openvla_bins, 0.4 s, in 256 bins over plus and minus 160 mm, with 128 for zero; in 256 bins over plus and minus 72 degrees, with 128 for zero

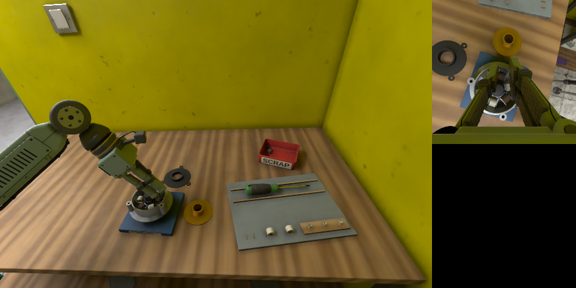R -159 110 544, 57 67 48, 19 46 -87, 17. Base. Camera 511, -6 -81 -58

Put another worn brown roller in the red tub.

126 134 132 127 136 116 37 128 128 128
